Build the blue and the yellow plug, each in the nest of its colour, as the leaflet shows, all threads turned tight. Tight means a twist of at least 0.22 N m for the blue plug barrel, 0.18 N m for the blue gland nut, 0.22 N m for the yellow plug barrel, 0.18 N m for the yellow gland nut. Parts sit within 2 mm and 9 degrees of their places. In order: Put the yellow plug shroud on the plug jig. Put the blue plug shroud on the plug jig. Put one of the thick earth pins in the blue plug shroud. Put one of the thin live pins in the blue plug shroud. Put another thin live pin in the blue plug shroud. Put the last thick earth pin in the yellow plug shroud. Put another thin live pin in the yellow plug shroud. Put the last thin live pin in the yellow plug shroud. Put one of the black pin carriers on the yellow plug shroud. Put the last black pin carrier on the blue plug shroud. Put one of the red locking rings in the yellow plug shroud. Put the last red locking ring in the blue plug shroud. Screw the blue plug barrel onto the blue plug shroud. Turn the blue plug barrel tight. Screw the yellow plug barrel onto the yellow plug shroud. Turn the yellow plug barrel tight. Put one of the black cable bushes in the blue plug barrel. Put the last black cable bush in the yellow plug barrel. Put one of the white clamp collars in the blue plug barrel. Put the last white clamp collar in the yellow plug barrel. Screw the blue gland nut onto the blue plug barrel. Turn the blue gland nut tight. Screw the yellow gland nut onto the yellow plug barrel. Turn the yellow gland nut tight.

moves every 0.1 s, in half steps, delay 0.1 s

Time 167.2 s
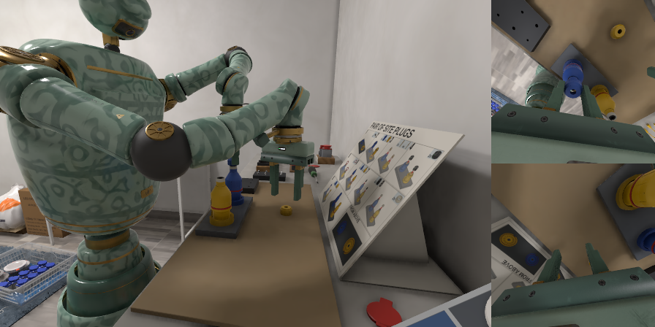C513 R525552386500600501419500558047e470517343 L492541424499600500533500406032e494457491

L498514499
L500512500
L499508502
hold
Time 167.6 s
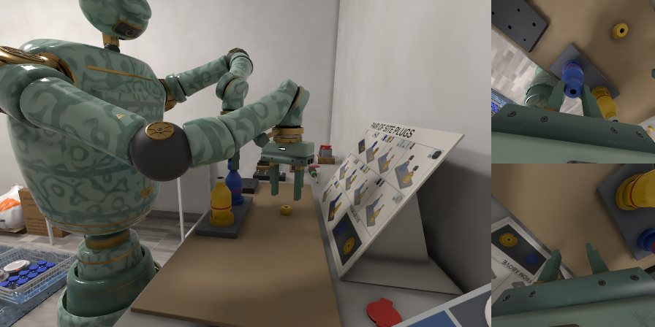C513 R525552386500600501419500558047e470517343 L492544424499600500533500406032e495459490

hold
L498502499500548500500
L500502500501596498500
L500504500500616500500
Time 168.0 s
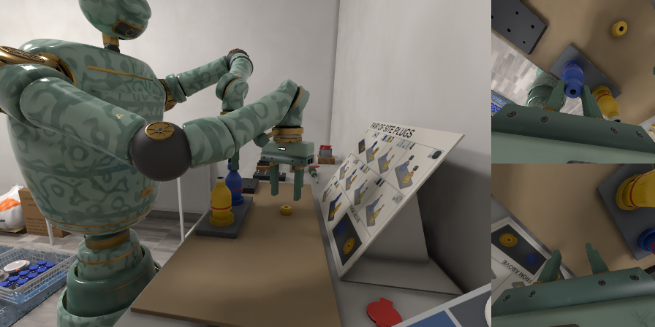C513 R525552386500600501419500558047e470517343 L492544424500600500520500402032e495460491

L500504500500618500500
L500504500500618500500
L500504500500618500500
L500504500500616500500
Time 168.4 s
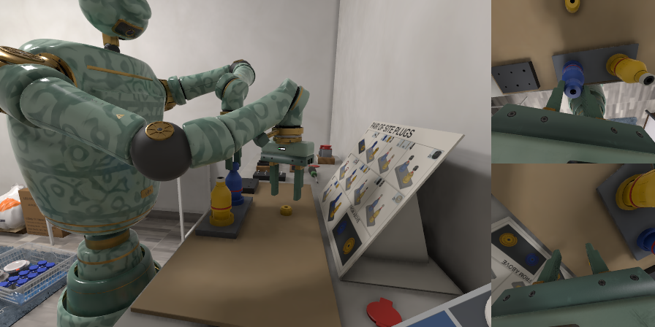C513 R525552386500600501419500558047e470517343 L492544424500600500439500421032e498469494

L500504500498618499500
L500504500498618499500
L500504500500618500500
L500504500501618498500e505548503
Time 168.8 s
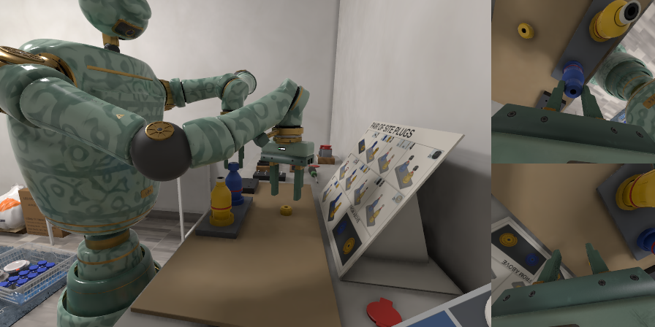C513 R525552386500600501419500558047e470517343 L492544424499600500400499495032e499478496

L500504500501618498500
L500504500500618500500
L500504500500616500500
L500504500500616500500
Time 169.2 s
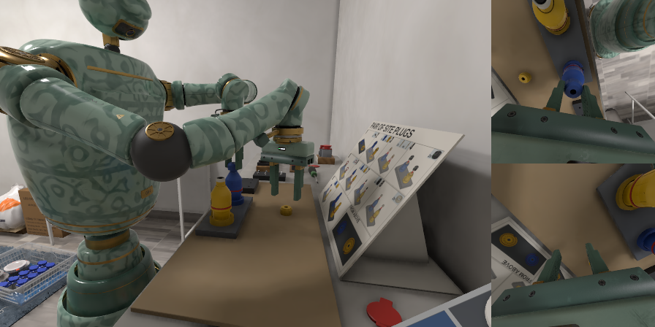C513 R525552386500600501419500558047e470517343 L492545424499600500432499574032e500486496

L500504500500618500500
L500504500500620500500e498550499
L500504500500618500500
L499504502500618500500
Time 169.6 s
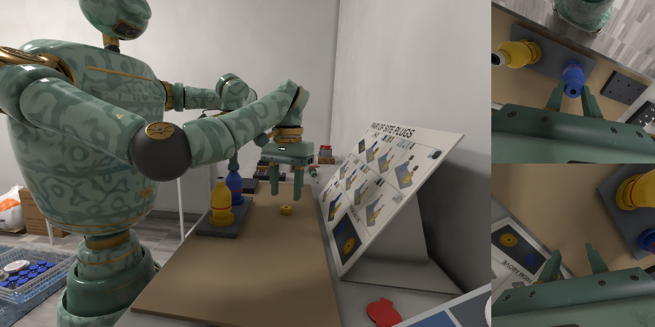C513 R525552386500600501419500558047e470517343 L492545424499600500512500599032e500495496

L499504502500618500500
L499504502500618500500e492550493
L499504502500618500500
L500504500500618500500
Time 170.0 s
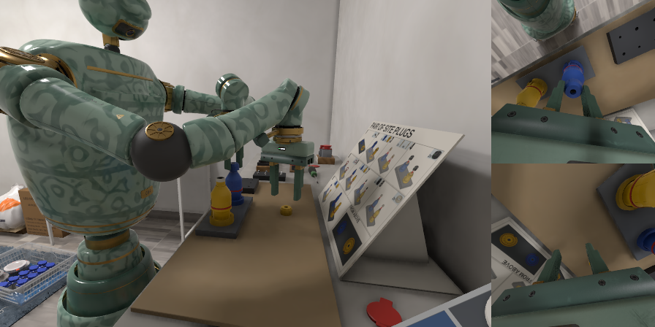C513 R525552386500600501419500558047e470517343 L492545424500600500583501555032e499504495

L500504500501618498500
L499504502501618498500
L501504503500610500500
L502504501500570500500
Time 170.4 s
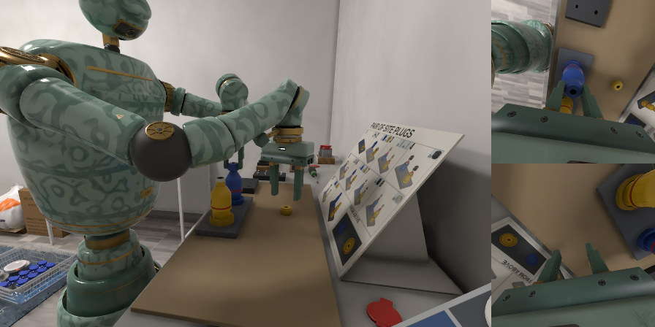C513 R525552386500600501419500558047e470517343 L492545424500600500596500471032e498512493

hold
hold
hold
L500504500501502498511
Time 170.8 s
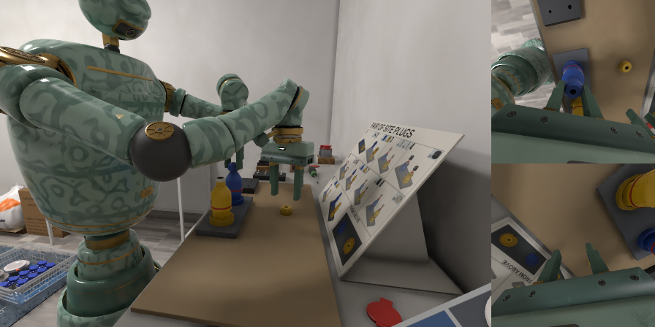C513 R525552386500600501419500558047e470517343 L492545424499600499583500444032e497514493

hold
L500502500500500500500
hold
L499498502500474500500
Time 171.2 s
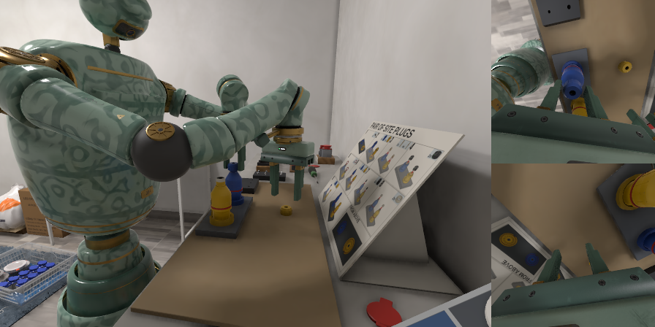C513 R525552386500600501419500558047e470517343 L492545424499600500583500444043e497515492

L498498499500426500500
L498496499500394500500
L500496500498384499500
L500498500498382499500
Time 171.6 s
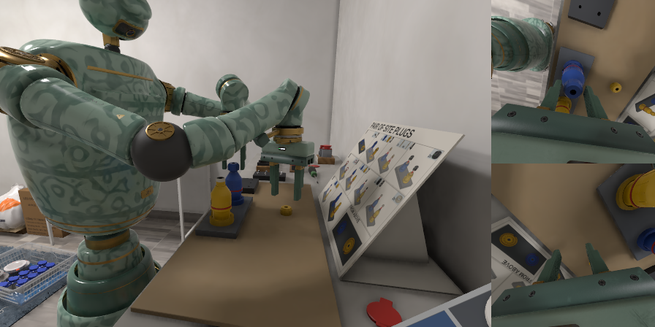C513 R525552386500600501419500558047e470517343 L492545424500600500600500498043e498509494

L497498501499382502500e506462510
L497498501499382502500
L498498499500382500500
L500498500500382500500
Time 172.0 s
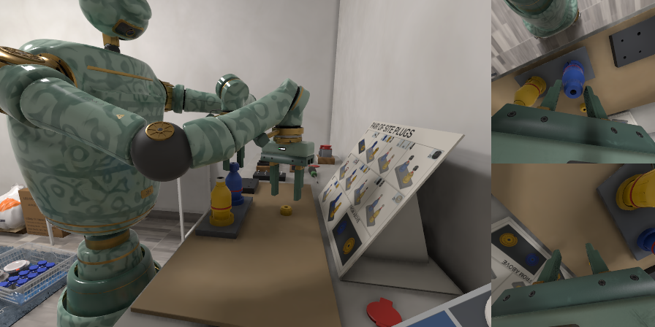C513 R525552386500600501419500558047e470517343 L492545424499600500565501576043e500500496

L500498500500382500500e502464504
L497500501500382500500
L498500499500382500500
L500498500500382500500
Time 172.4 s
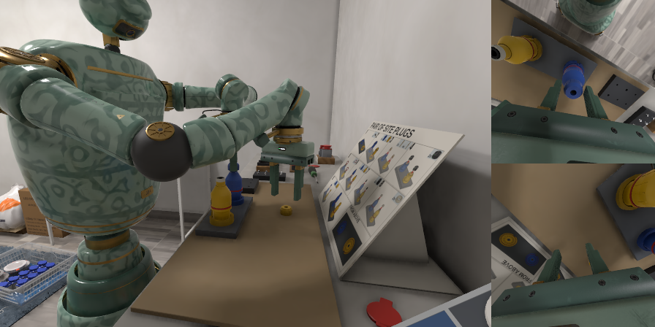C513 R525552386500600501419500558047e470517343 L492545424500600500481500598043e500491496

L500498500500384500500
L498498499499382502500
L497498501499382502500
L497498501500382500500e496466495
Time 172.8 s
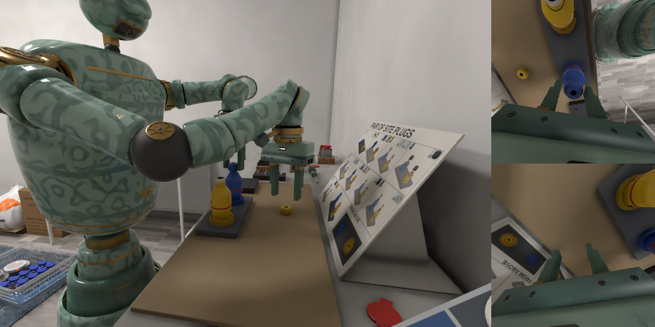C513 R525552386500600501419500558047e470517343 L492545424499600500412500548043e500482496

L498498499500382500500
L498498499500382500500
L500498500499382502500
L497498501499382502500
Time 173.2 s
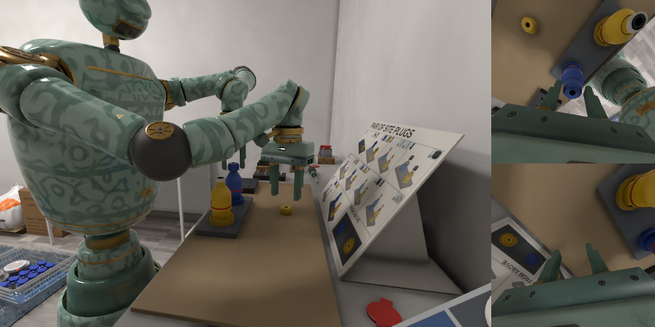C513 R525552386500600501419500558047e470517343 L492545424500600500407500462043e499473495

L497498501500382500500
L498498499500410500460
L500500500500456500460
L500500500500488500465
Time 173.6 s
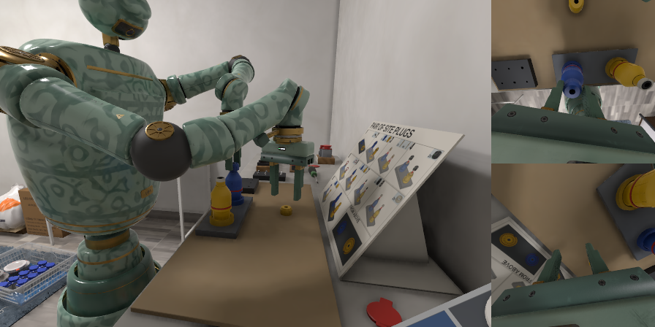C513 R525552386500600501419500558047e470517343 L492545424500600500457500410032e497465492

hold
L500500500500528500500
L499500502500576500500
L499500502500608500500
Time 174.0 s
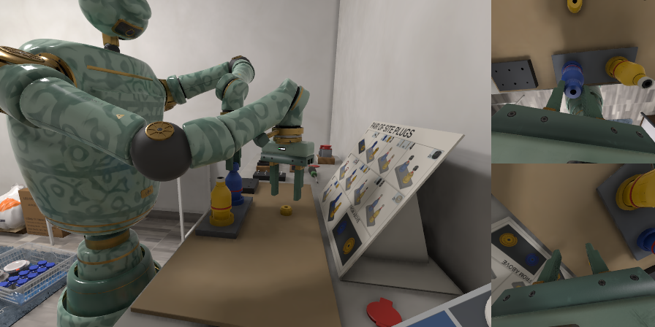C513 R525552386500600501419500558047e470517343 L492545424499600500445499417032e497465493

L499500502501616498500
L500500500501618498500
L500500500501618498500
L500502500499616497500
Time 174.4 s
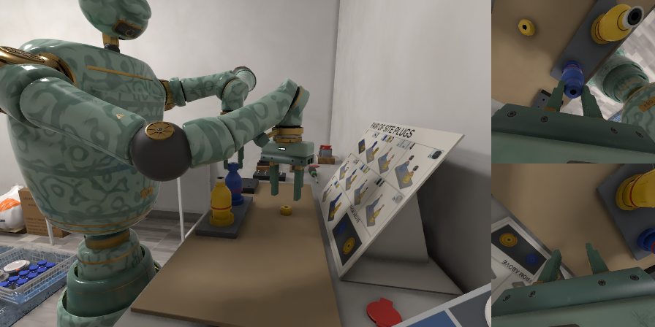C513 R525552386500600501419500558047e470517343 L492545424499600500401499489032e499473495

L500502500498618499500
L503502499498618499500e505548507
L501502498499620497500
L501500498499620497500
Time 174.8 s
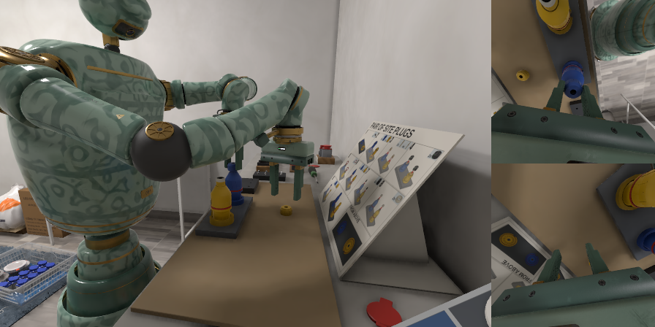C513 R525552386500600501419500558047e470517343 L492545424498600500428499569032e500482496

L501500498498618499500
L500500500498618499500
L498500499497618498500e498550503
L498502499498618499500
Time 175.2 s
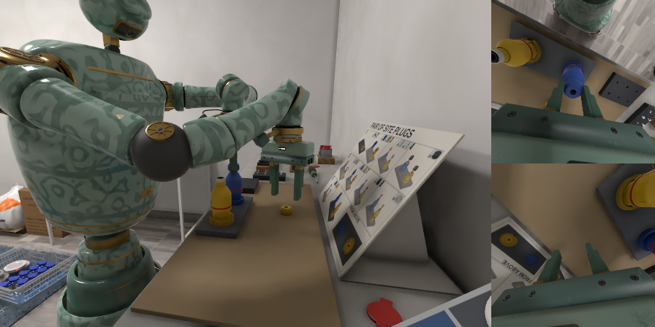C513 R525552386500600501419500558047e470517343 L492545424499600501509499600032e500491496

L498502499498618499500
L498502499498618499500
L498502499500618500500
L498502499500618500500e492550491
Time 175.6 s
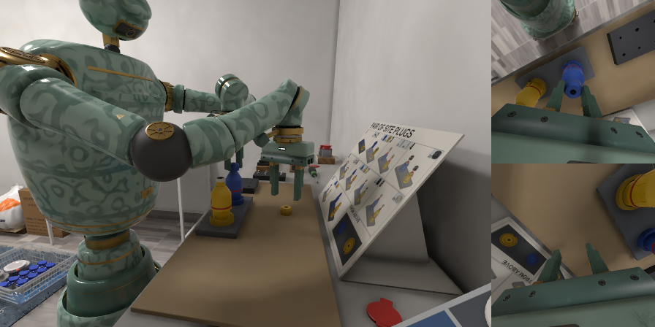C513 R525552386500600501419500558047e470517343 L492545424500600500583500556032e500500496

L498502499500620500500
L500502500499618502500
L500502500500618500500
L498502499500592500500
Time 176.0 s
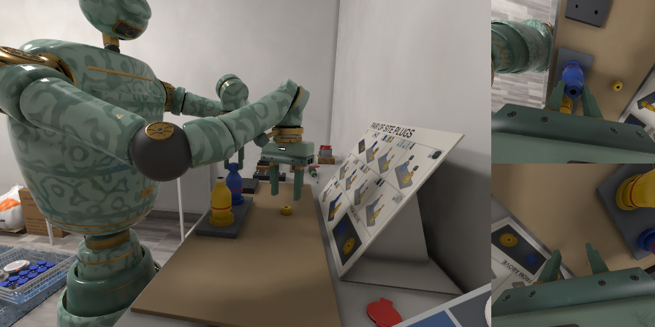C513 R525552386500600501419500558047e470517343 L492545424500600500596500472032e498509494

L498502499500546500500
hold
hold
L498502499500498500511
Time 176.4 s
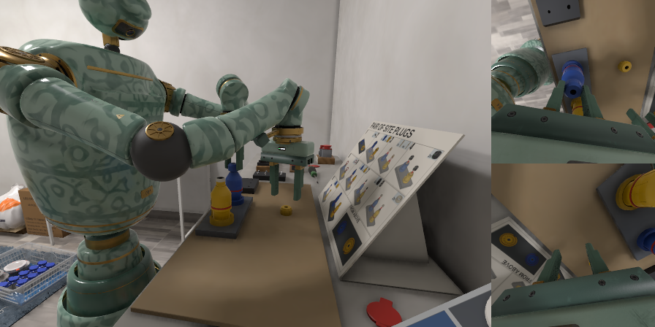C513 R525552386500600501419500558047e470517343 L492545424500600499582500443032e497513493

hold
hold
L497498501500500500500
L497498501500492500500e498504499
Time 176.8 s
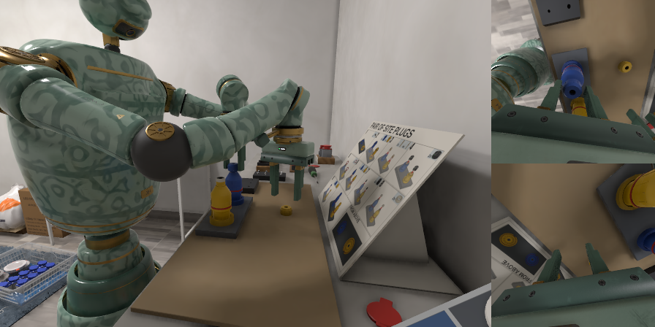C513 R525552386500600501419500558047e470517343 L492545424500600500583500444043e497513493

L499498502500450500500e502490504
L500500500500406500500
L500498500500386500500
L498498499500382500500
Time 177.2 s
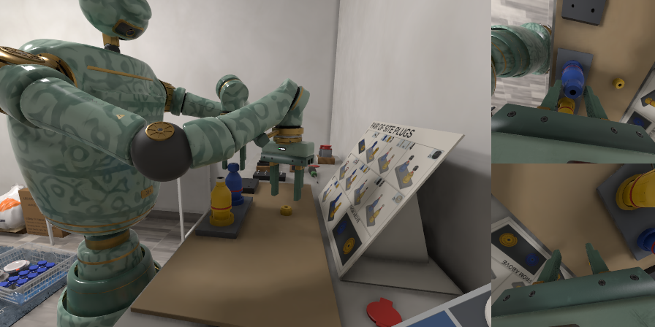C513 R525552386500600501419500558047e470517343 L492545424500600500599500487043e498510494

L498498499500382500500e507462508
L500498500498382499500
L499498502498382499500
L497498501499382502500
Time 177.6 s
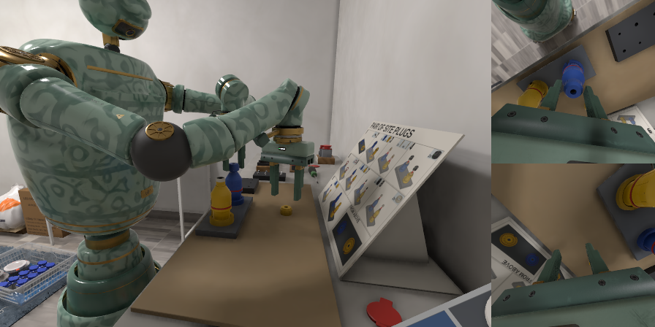C513 R525552386500600501419500558047e470517343 L492545424500600500573500569043e500501495

L498498499499382502500
L498498499500382500500e502464501
L500498500500382500500
L498498499500382500500
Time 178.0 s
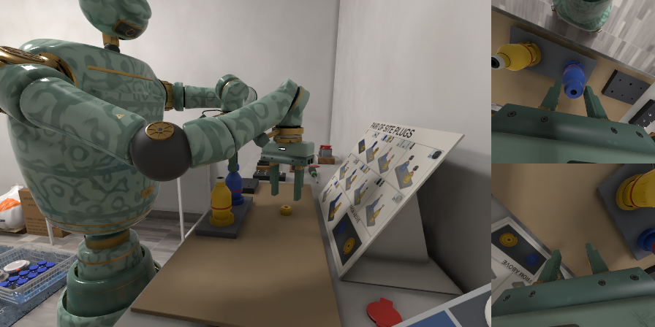C513 R525552386500600501419500558047e470517343 L492545424500600500493500600043e500492496

L497498501500382500500
L497498501500382500500
L500498500499382502500
L500498500499382502500
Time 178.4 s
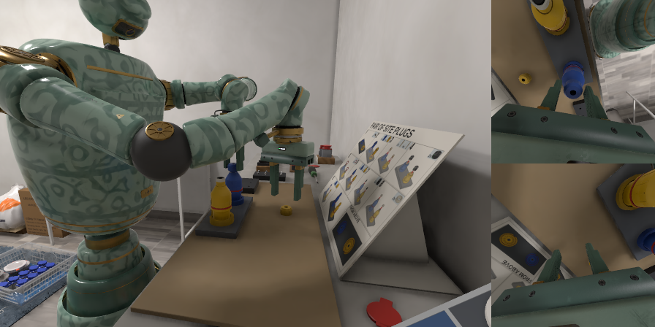C513 R525552386500600501419500558047e470517343 L492545424500600500418500558043e500483496

L498500499500382500500e497466494
L498498499500382500500
L498498499500382500500
L497498501499382502500
